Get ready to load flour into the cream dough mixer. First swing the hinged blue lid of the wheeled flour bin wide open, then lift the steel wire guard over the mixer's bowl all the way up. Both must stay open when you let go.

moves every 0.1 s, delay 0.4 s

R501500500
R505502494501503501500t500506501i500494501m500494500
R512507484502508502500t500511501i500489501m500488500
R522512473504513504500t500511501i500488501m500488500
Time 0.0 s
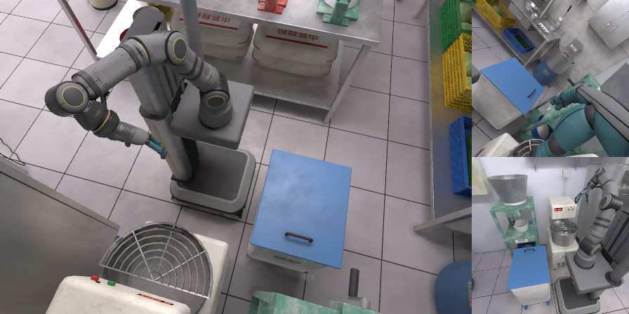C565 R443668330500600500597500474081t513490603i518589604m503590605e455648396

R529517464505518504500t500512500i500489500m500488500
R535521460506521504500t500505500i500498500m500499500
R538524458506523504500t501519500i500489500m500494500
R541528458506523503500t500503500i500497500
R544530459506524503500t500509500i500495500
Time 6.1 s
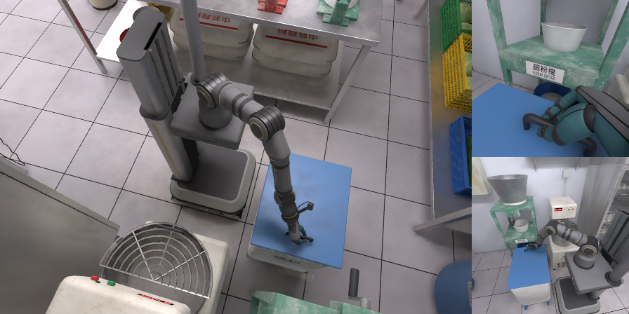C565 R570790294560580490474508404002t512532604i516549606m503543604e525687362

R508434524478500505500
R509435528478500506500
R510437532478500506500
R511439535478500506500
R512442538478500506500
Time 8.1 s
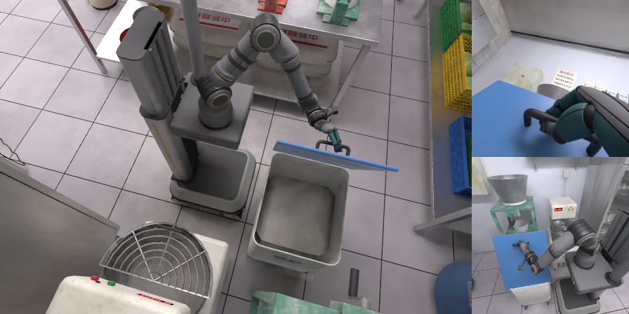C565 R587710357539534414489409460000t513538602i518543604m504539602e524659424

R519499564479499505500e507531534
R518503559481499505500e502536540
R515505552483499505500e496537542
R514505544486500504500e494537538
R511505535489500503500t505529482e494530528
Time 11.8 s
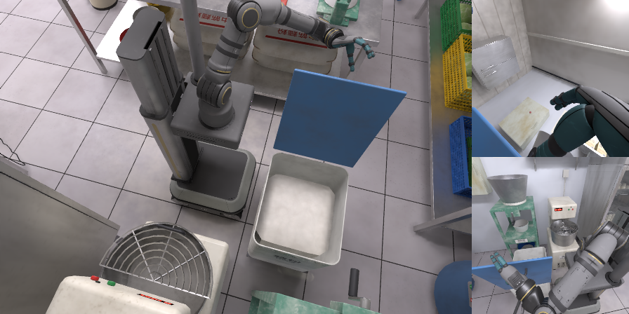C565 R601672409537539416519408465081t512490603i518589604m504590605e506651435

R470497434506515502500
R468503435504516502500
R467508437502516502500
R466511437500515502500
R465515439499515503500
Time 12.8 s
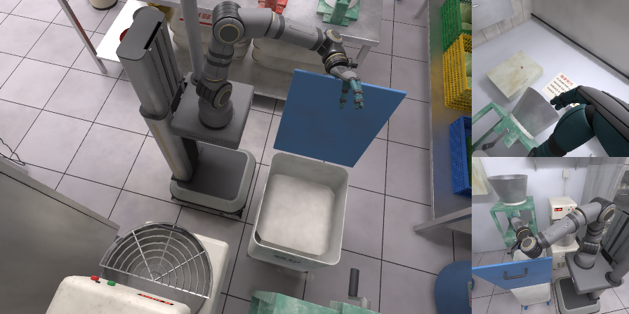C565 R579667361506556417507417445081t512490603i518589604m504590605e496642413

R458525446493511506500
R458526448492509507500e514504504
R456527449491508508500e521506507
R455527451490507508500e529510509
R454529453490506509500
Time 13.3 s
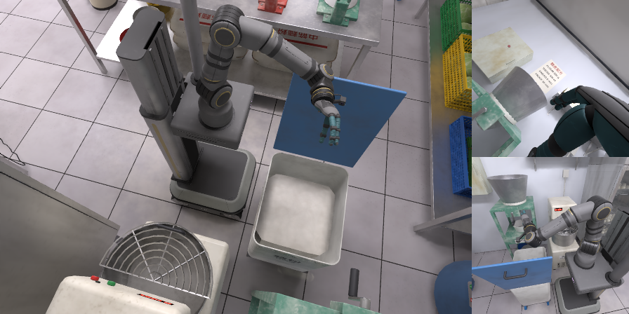C565 R561677335486549414503413450081t512490603i518589604m504590605e497642410

R452531455489505510500
R451533458489504511500
R449534461489504511500
R448536465491504511500
R446538469492504510500
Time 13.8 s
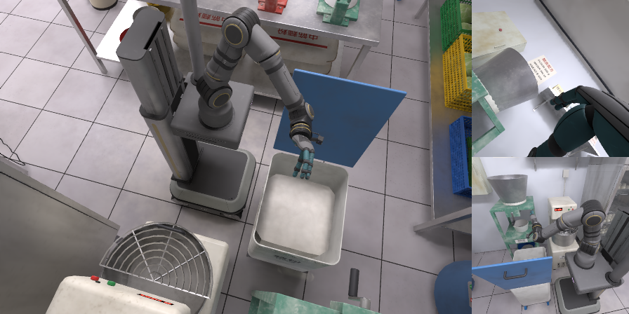C565 R542688315472533410509408463081t512490603i518589604m504590605e509647412

R445541474494504509500
R445542479495504508500
R445545485498505507500
R445546491501507505500
R446547498504509502500
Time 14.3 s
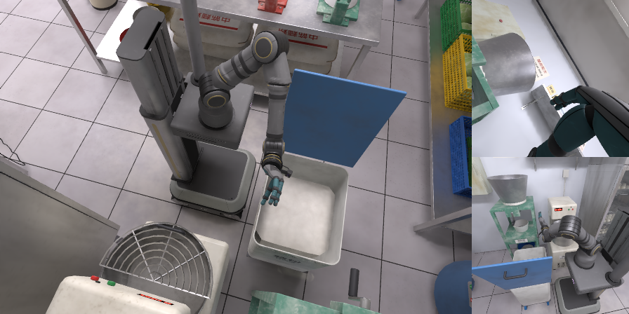C565 R520702301463515408521405475081t512490603i518589604m504590605e531662405

R447547503507510499500
R449547508510512496500
R450548512512513495500
R452548515514514493500
R453548517515515492500
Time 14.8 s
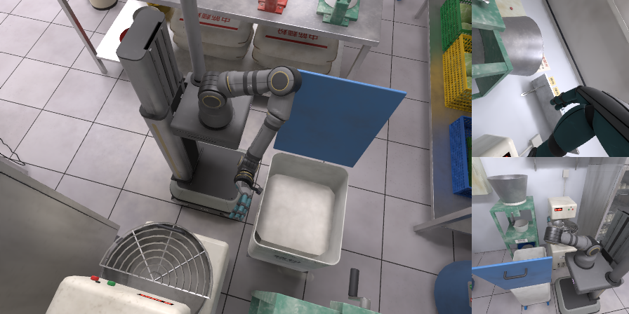C565 R497721298454514412525407472081t512490603i518589604m504590605e540679390

R454548519516516491500
R455549520517516490500
R456549521517516490500
R456549520516515490500
R459547519514514492500
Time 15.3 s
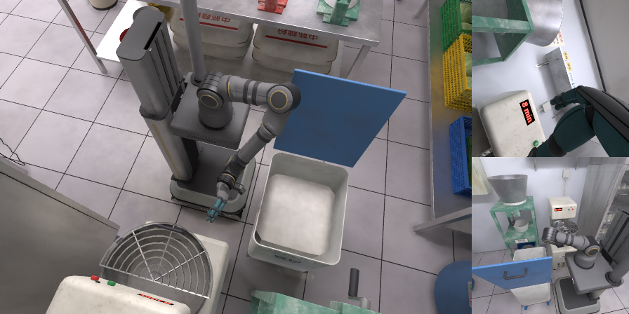C565 R477741304441534427509413452081t512490603i518589604m504590605e539685380

R462545516512512493500
R468538512510510495500
R474531508507507497500
R483519504
hold
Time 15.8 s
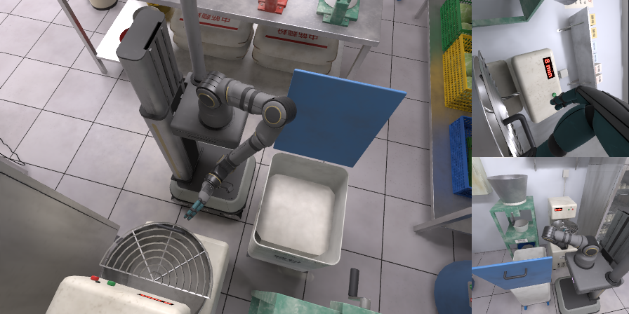C565 R461760312434553447489423437081t512490603i518589604m504590605e536690373

R498503501
hold
hold
hold
hold
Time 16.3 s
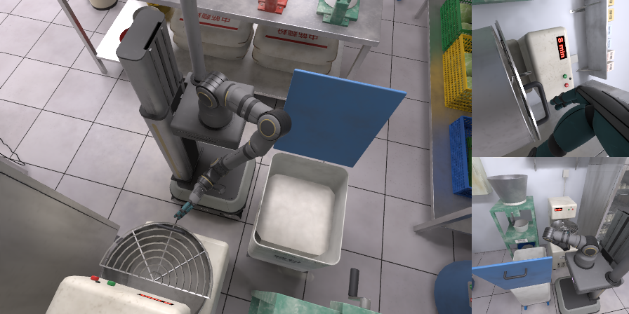C565 R452770315432559457482429432081t512490603i518589604m504590605e532697366

hold
R501499499
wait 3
R497503495
R493507489
R489512484500499500500
R488514481
R487514482
R489511483
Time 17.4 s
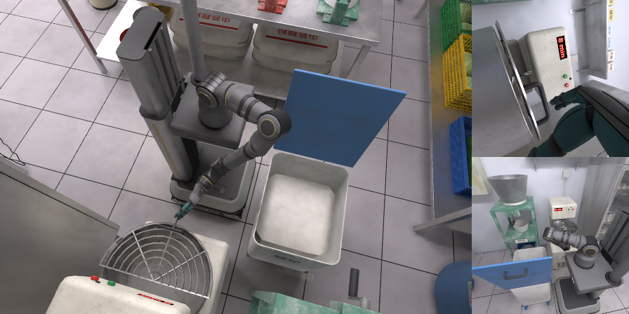C565 R452770314432559457482429432081t512490603i518589604m504590605e532698365

R491501487502500499500
R494489489503500499500
R495477490504499498500
R495470488505499497500
R494464485507498496500m500507499
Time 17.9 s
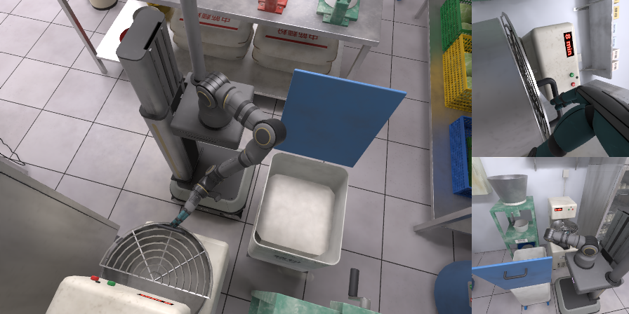C565 R447776307432559456482429432081t512490603i518589604m504590605e528704360

R493460481509498494500i500502499m500508498
R493456477512497492500m501509498
R492454473514496489500m502510498
R492454470516495487500m503509499
R491455467518494485500m503507499
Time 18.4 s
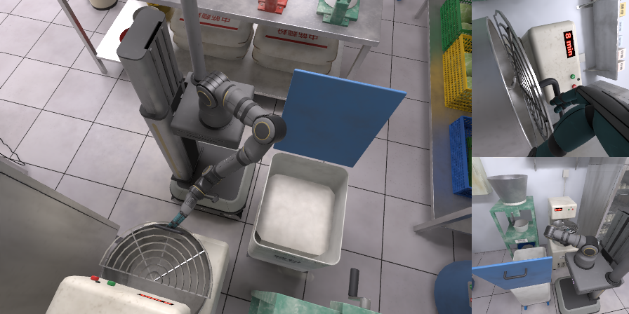C565 R446767304434563458481433429081t512490603i518588605m503584606e528696361

R491456463518494485500i500503499m504505499
R490456462517494485500m504503499
R489459459515495486500
R489463457512496487500m502503500
R489468458510497489500m501502500
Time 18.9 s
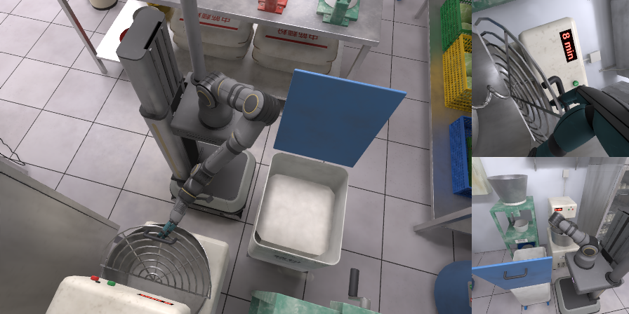C565 R443750295446577467477449417081t512490603i518587605m502592605e518671365

R489474459507498491500m500502500
R490482463505499494500
R491489466503499496500m499501499
R493494470502499497500
R495497475m498501499
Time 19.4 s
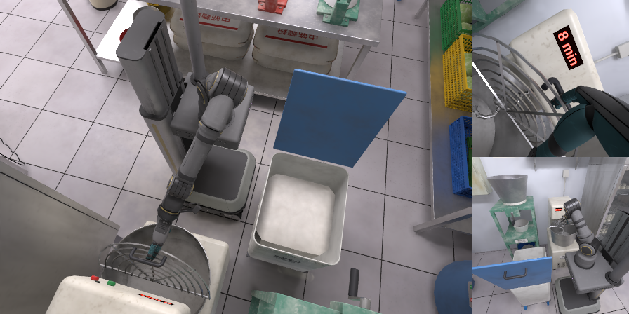C565 R439734277466592483475473407081t512490603i518589604m506592605e490655368

R496499480
R497500485500500499500
R498501490m499502500
hold
R500501497
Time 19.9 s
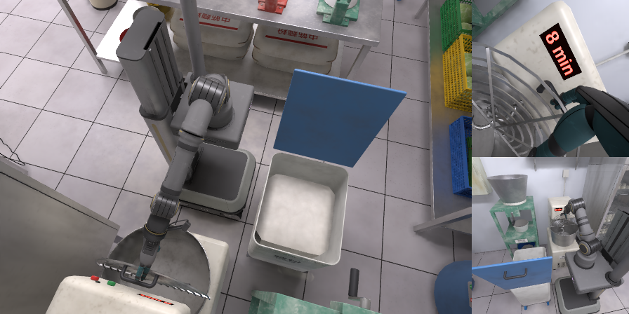C565 R436730265471595487475479406081t512490603i518589604m505590605e482658363

Rm499507499
Ri500503499
Ri500504499m499509499
R500497499
R500489499i501505498m499510498
R501479503m499510498
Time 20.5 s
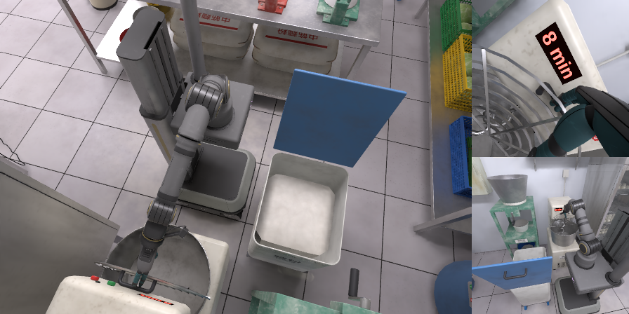C565 R435730262472595486474478406081t512490603i517587605m503586606e480661361

R504468510m499511498
R507465523i500507497m500509498
R511467538i500502499m501498500
R513470547i500501500m501494501
R514473550m501494501
R513477546m500496501
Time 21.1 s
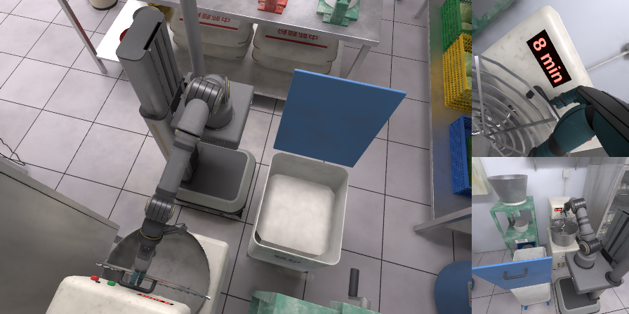C565 R436724263472595486474479406081t512490603i518589604m503596604e480658363

R512481539
R509487528
R506493517
hold
R501499502
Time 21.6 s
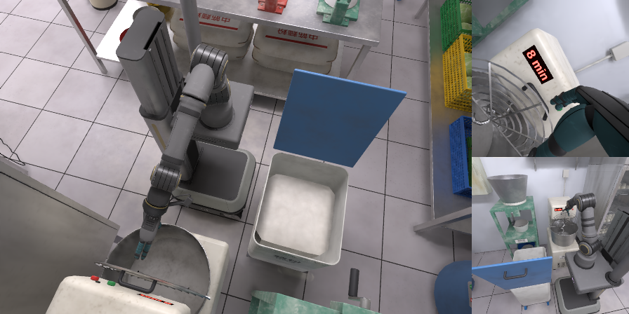C565 R440712281471595486475478406081t512490603i518589604m504590605e484647380

hold
hold
hold
hold
hold
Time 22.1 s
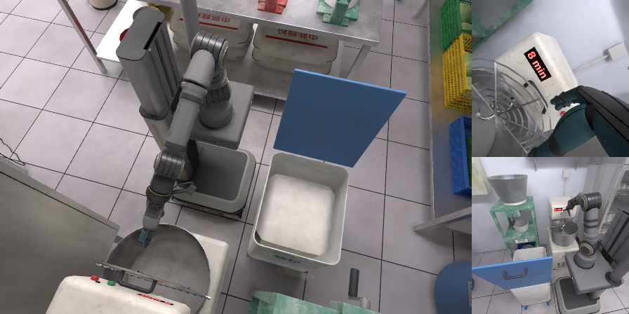C565 R442709287472595486474479406081t512490603i518590604m503590605e484644388

hold
hold
hold
hold
hold
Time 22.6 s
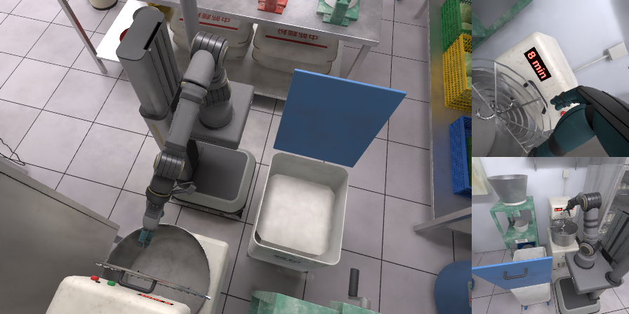C565 R442709287472595487474479406081t512490603i518590604m503590605e484644388

done
